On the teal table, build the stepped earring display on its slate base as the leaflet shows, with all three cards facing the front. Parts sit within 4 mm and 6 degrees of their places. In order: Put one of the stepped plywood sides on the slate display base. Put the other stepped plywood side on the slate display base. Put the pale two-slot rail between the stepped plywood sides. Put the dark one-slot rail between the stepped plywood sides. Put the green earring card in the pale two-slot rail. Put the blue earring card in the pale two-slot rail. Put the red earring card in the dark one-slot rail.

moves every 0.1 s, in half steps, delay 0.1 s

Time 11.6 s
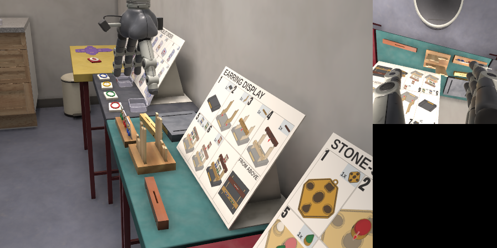C523 R473569492500600500452500588152t500408676i530590678m500590678r470590678e403441455

hold
B505500500
B518500500
B531500500
B536500500
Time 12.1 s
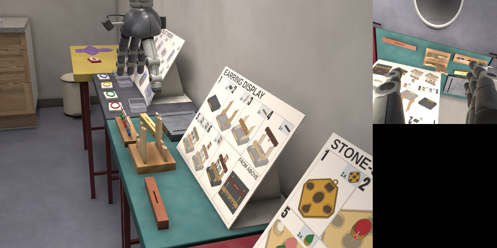C523 R479569495500600500452500588152t500408676i530590678m500590678r470590678e409441459

B530500500
B515500500
hold
hold
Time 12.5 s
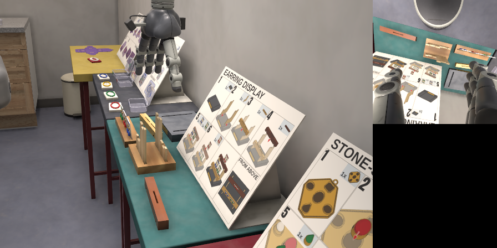C523 R487570500500600500452500588152t500408676i530590678m500590678r470590678e416441463

hold
hold
hold
hold
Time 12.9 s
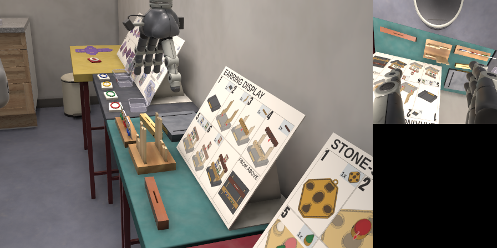C523 R486569499500600500452500588152t500408676i530590678m500590678r470590678e416441463

hold
hold
R500496500t500507500i500493500m500493500r500493500
R500492500500502500500t500512500i500488500m500488500r500488500
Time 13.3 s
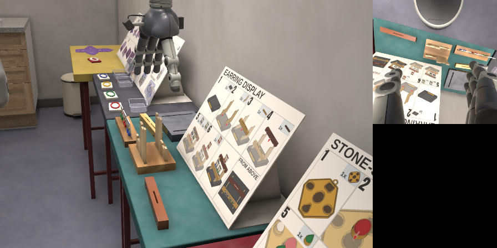C523 R486569499500600500452500588152t500408676i530590678m500590678r470590678e416441463

R500490502500506500500i500489500m500489500r500489500
R500490502500512502500t500509499i500490499m500490499r500490499
R500494502500518502500t500508499i500490499m500490499r500490499
R499500504502524502500i500489500m500489500r500489500
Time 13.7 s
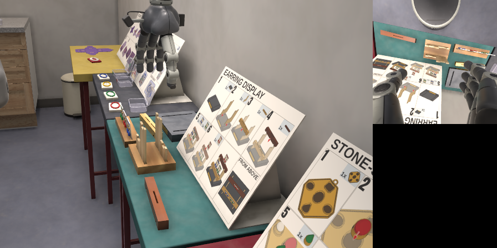C523 R486567500499600500459500591132t500421676i530576678m500576678r470576678e415440463

R499508506502528502500t500507500i500488500m500488500r500488500
R499512506501532504500t500507500i500488500m500488500r500488500
R499516506501536504500t500508500i500488500m500488500r500488500
R499520506503538504500t500508500i500488500m500488500r500488500
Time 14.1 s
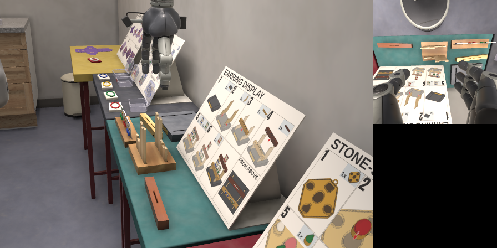C523 R486569501497600502481498598110t500428676i530561678m500561678r470561678e416441464

R499522506503540504500t500509500i500488500m500488500r500488500
R499522508502540502500t500510500i500488500m500488500r500488500
R499522508502538502500t500511500i500488500m500488500r500488500
R499522506502538502500t500511500i500488500m500488500r500488500
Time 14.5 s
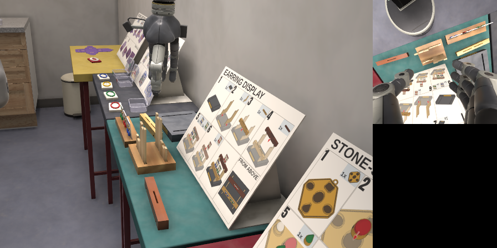C523 R486574503496600504511496599087t500438676i530548678m500548678r470548678e418443466

R499522506503540504500t500511500i500488500m500488500r500488500
R499522506505540503500t500510500i500488500m500488500r500488500
R499522508504540501500t500511500i500488500m500488500r500488500
R499522506502540502500t500512500i500488500m500488500r500488500
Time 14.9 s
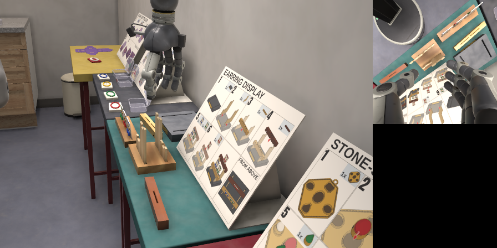C523 R485580504496600508545494589058t500451676i530532678m500532678r470532678e421445469

R499520506502538502500t500512500i500489500m500489500r500489500
R499520508504538501500t500512500i500495500m500495500r500495500
R499522506504540499500t500513500i500496500m500496500r500496500
R499522506504540499500t500513500
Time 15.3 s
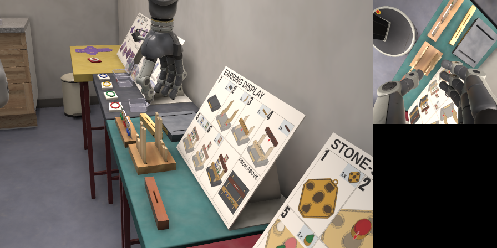C523 R485584506497599511567494574038t500462676i530523678m500523678r470523678e422446471

R497522509504538501500t500513500
R499522506504538501500t500505498i500496499m500496499r500496499
R499522504504538499500t500503500i500499500m500499500r500499500
R497522507504534499500t500503500i500501500m500501500r500501500
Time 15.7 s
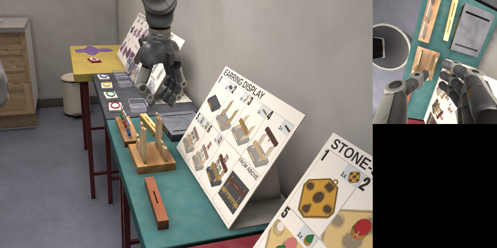C523 R485589508501599514588492547023t500474675i530520678m500520678r470520678e423447474

R497522507502528500500i500501500m500501500r500502500
R499524504502524500500i500501500m500501500r500501500
R500524502502516500500t500501500
R500522500502508500500
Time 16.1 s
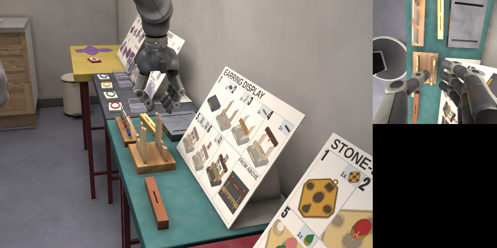C523 R485594509504599515595491532022t500476676i530521678m500521678r470522678e424449476

R500514500
hold
R500502500
R500504500
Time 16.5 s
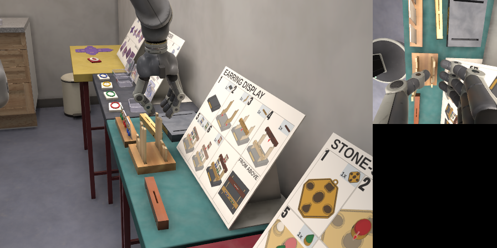C523 R485596509504599516595491529022t500476676i530521678m500521678r470522678e426450477

hold
hold
R500500500
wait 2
R498510500
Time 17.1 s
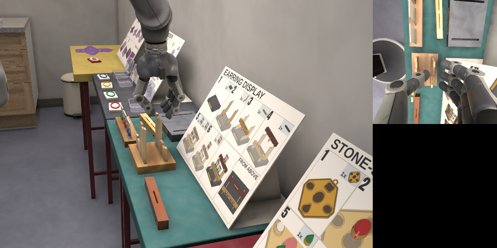C523 R485597509504599516595491530022t500476676i530521678m500521678r470522678e426450477

R498520500
R500532500498500500500
R500538500
R498534502
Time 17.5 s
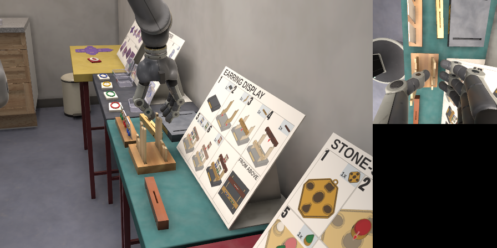C523 R485601509504599515595492530022t500476676i530521678m500521678r470522678e429453478

R500524500
R500512498
hold
hold
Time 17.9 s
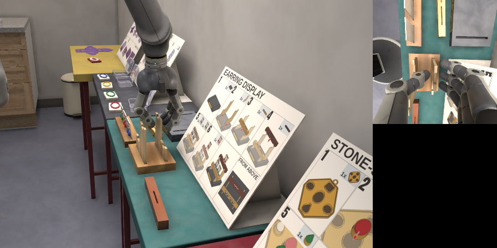C523 R485607509504599515595492530022t500476676i530521678m500521678r470522678e432456479

hold
Rt500505500i500496500m500496500r500496500
Ri500495500m500495500
Rt500505500r500495500
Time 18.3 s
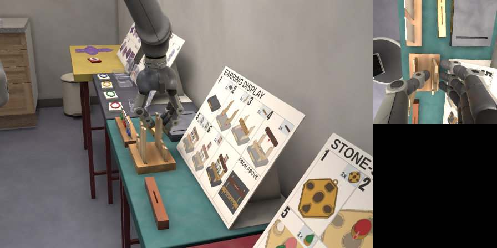C523 R485607509504599515595492530019t500478676i530520678m500520678r470520678e432456479

Rt500505500i500495500m500495500r500495500
Rt500505500i500495500m500495500r500495500
Rt500505500i500495500m500495500r500495500
Rt500505500i500495500m500495500r500495500
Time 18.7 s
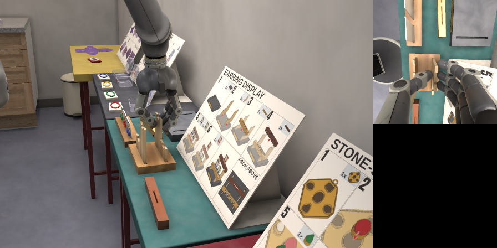C523 R485607509504599515595492530007t500483676i530514678m500514678r470515678e432455479

Rt500505500i500495500m500495500r500495500
Rt500501500i500495500m500499500r500495500
Rt500503498i500499499m500499499r500499499
Rt500507496i500498498m500497498r500498498
Rt500511495i500497498m500496498r500497498
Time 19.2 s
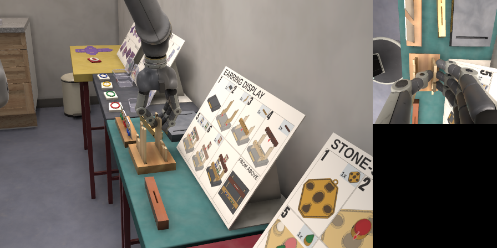C523 R485607509504599515595492530003t500485677i530511678m500511678r470511678e432455479

R500498500i500496498r500496498
R500490500
R500480502
R499462506500504500500m500495498
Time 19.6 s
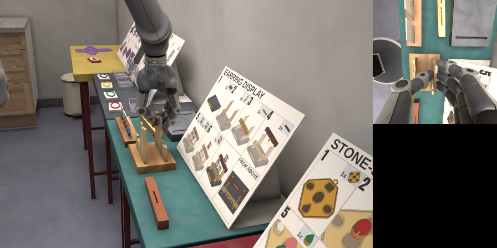C523 R485605509504599515595492530002t500486676i530511678m500511678r470512678e431454479

R499448516500510500500
R497448545500530500500
R496458574500550500500
R495476592498560500500
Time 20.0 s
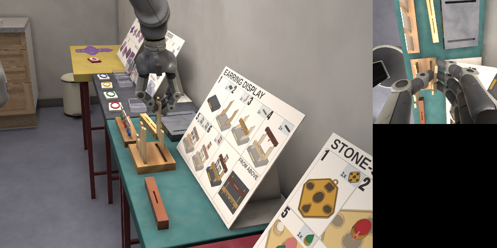C523 R485595516507599515599491513002t500486676i530511678m500511678r470512678e424451481

R498488598498564500500e448524588
R507496600500566500500e451538593
R516500605500566498500
R524504606500564498500
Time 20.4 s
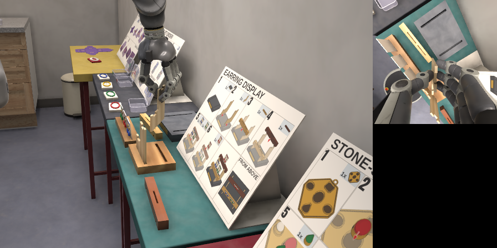C523 R485593537512599510593492465002t500486676i530511678m500511678r470512678e412455499

R534504606500562500500
R542506603502560500500
R547510600502558498500
R548512593502552498500
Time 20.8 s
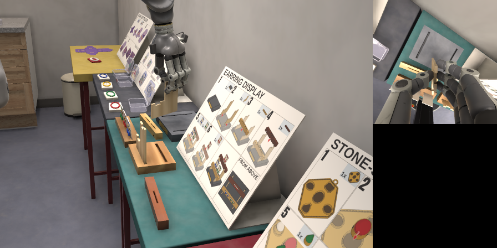C523 R494594563515599502563492423002t500486676i530511678m500511678r470512678e408477522

R547514587502548498500
R541516574502542498500
R534520557502532498500
R520518533502518500500
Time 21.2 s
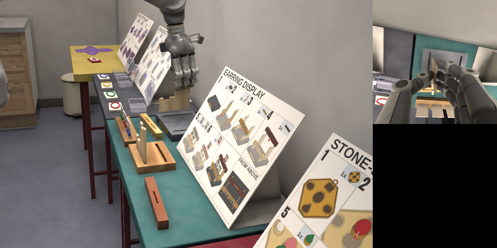C523 R502597578515599496538491408002t500486676i530511678m500511678r470512678e412494529

R508516511502506500500
R502508500
R500504500
R500502502
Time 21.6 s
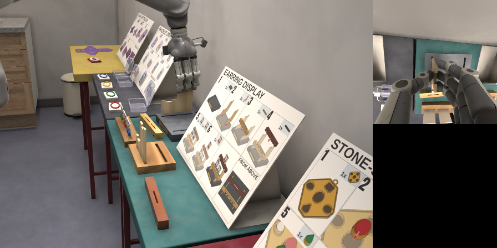C523 R504600581515599496533491406002t500486676i530511678m500511678r470512678e416502530

hold
hold
R500500500
hold
hold
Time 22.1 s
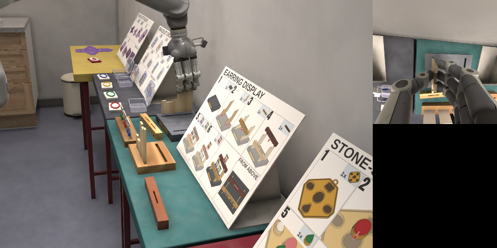C523 R504601581516599496533491406002t500486676i530511678m500511678r470512678e416502530

R502502500500502500500
R502504500
R500508500498502500500
R500512500
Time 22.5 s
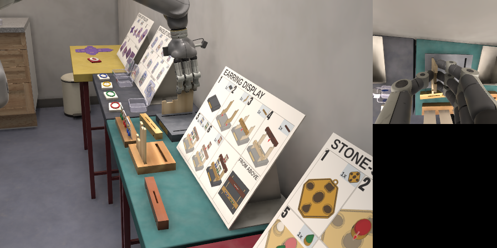C523 R504601581516599496532491406002t500486676i530511678m500511678r470512678e416503530

R500512500
R500512498
R500512498
R500512500
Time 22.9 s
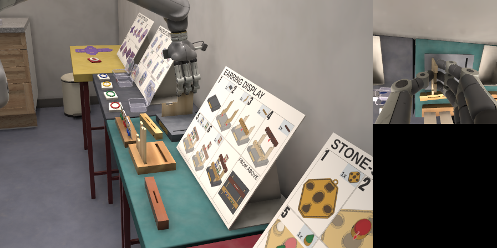C523 R504604581515599495532491406002t500486676i530511678m500511678r470512678e417505531

R502510500
R502508500
R500504500
hold
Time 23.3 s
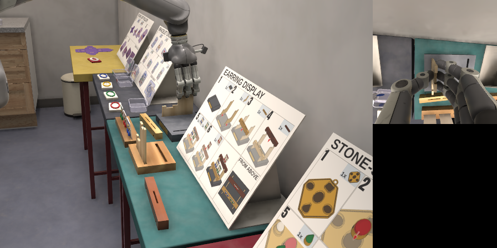C523 R504607581515599495532491406002t500486676i530511678m500511678r470512678e417506531

hold
Rt500505498i500498499m500498499r500498499
Rt500499500i500499500m500499500r500499500
Rt500498500i500502500m500502500r500502500
Rt500497500i500503500m500503500r500503500
Rt500496500i500504500m500504500r500504500
Rt500492500i500508500m500508500r500508500
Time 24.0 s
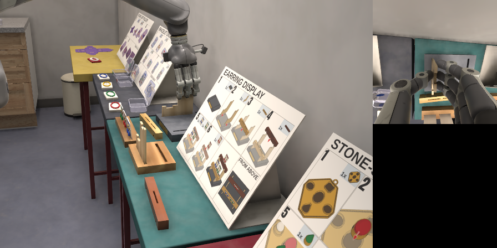C523 R504607581515599495532491406005t500484676i530513678m500513678r470513678e417506531

Ri500508500
Rm500506500
Rr500503500
hold
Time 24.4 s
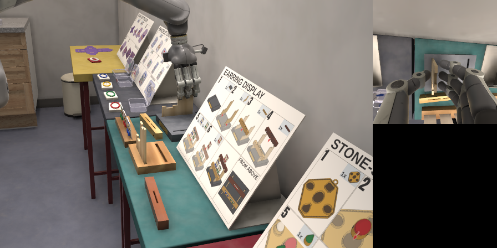C523 R504607581515599495532491406019t500477676i530520678m500520678r470520678e417506531

R500494500
R500482500
R500468500
R500454500
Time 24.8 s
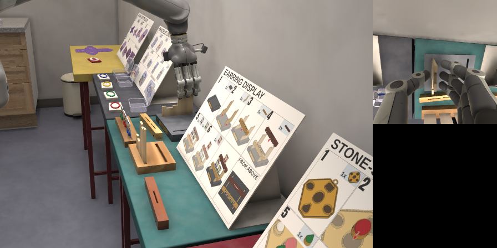C523 R504604581515599495532491406022t500476676i530522678m500521678r470522678e417504531

R496444487500494500500
R490440463498482502500
R481448436498470502500
R473466411498458502500
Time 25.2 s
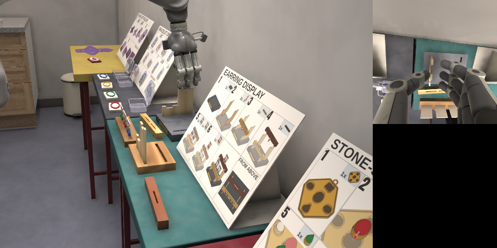C523 R503592576515599497541491409022t500476676i530521678m500521678r470522678e412489527

R464480396497450505500
R463490389495446505500
R464496384495444505500
R462498383495444505500
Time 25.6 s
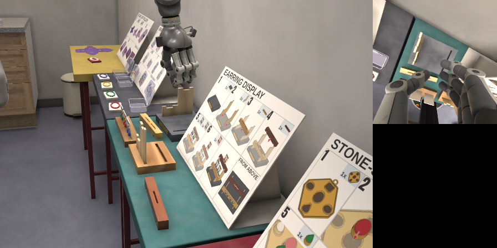C523 R496588556514599500568490428022t500476676i530522678m500521678r470522678e409472518

R462500381494444503500e501432431
R462502383494444503500
R462506385492444503500
R464508384492444503500
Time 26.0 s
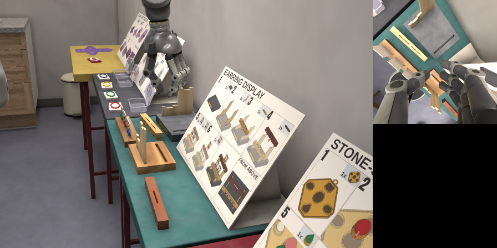C523 R488588531512599503593490464022t500476676i530522678m500521678r470522678e409456502

R464510384494444503500
R464512384494444503500
R466514392494448501500
R471520410494456501500
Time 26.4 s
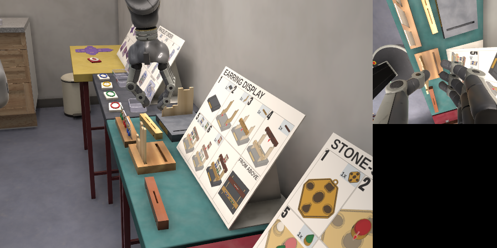C523 R479591502509600503599490512022t500476676i530522678m500521678r470522678e412445481

R477522435496468503500
R490522467498484502500
R498518490
R500512500
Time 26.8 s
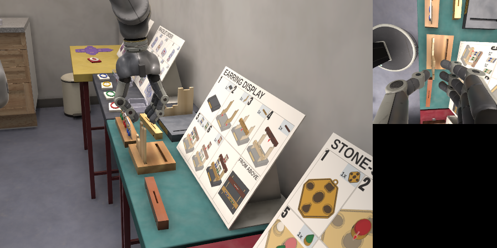C523 R475595490508600504595491531022t500476676i530522678m500521678r470522678e415444476

R500506502
hold
R500502500
hold
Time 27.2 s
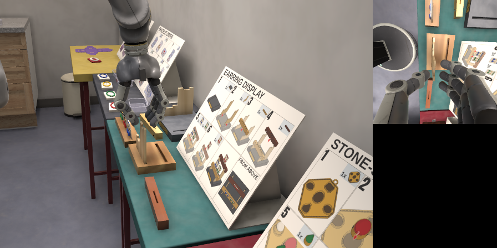C523 R475597490508600503595491531022t500476676i530522678m500521678r470522678e417445477

hold
hold
R500508500
R500520502498500500500
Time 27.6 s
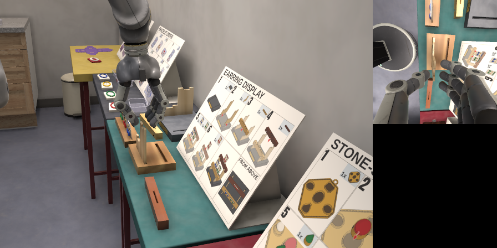C523 R475597490508600503595491531022t500476676i530522678m500521678r470522678e417445477

R500532502
R500538500
R500534498
R500524500
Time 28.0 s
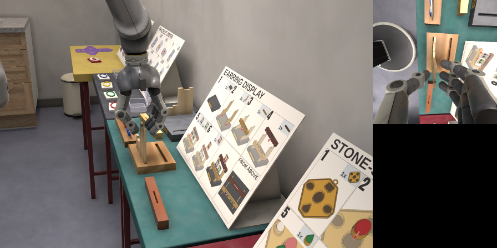C523 R475605490508600502595492531022t500476676i530522678m500521678r470522678e421449479

R500512500
hold
hold
Rt500504500i500496500m500496500r500496500
Rt500505500
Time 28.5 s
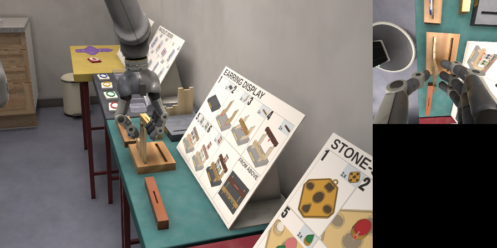C523 R475607490508600502595492531022t500476676i530522678m500521678r470522678e424451480

Rt500505500i500496500m500496500r500496500
Rt500505500i500496500m500495500r500495500
Rt500505500i500496500
Rt500505500i500496500m500495500r500496500
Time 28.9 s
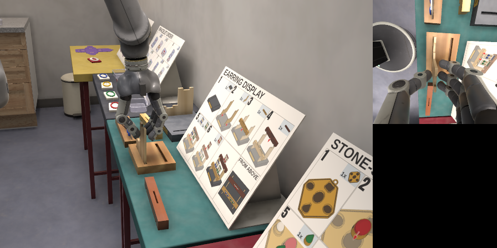C523 R475607490508600502595492531013t500481676i530517678m500517678r470517678e424451480

Rt500505500i500495500m500495500r500495500
Rt500505500i500495500m500495500
Rt500502500i500495500m500495500r500495500
Ri500500499m500499500r500499500
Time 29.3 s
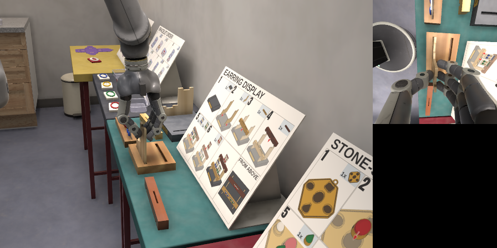C523 R475607490508600502595492531003t500486676i530513678m500512678r470513678e424451480

Rt500505498i500499499m500498499r500498499
Rt500509496i500498498m500497498r500497498
R500500500t500511495i500496499m500495498r500496498
R500490500
R500476500i500495499m500494498
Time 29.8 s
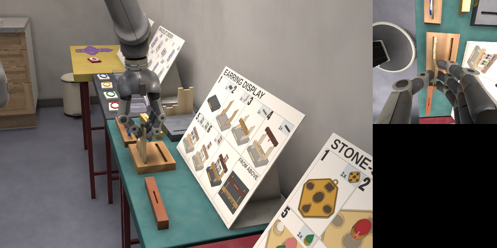C523 R475607490508600502595492531002t500487676i530512678m500512678r470512678e424451480

R500456502500498500500i500495498r500496498
R504440510500490500500
R512434533500470500500
R521440553500452500500
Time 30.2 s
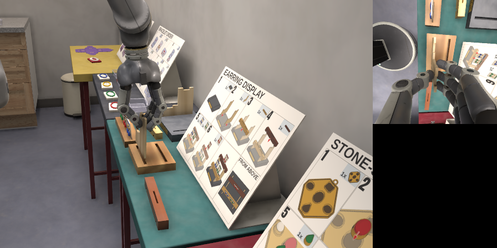C523 R476596492508600503593491537001t500487676i530512678m500511678r470512678e415445476

R528462568500440500500
R533482576500432500500
R540494579500430500500
R548498581500432500500
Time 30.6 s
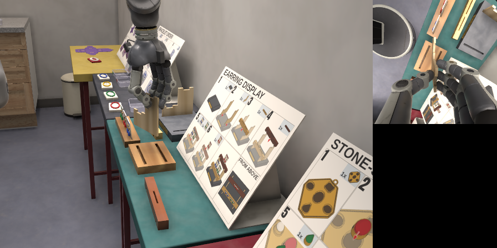C523 R481589505506600506570491571001t500487676i530512678m500511678r470512678e417445476

R559504583500432502500e556542529
R568508588500432502500
R573512587502436500500
R577514582502440498500
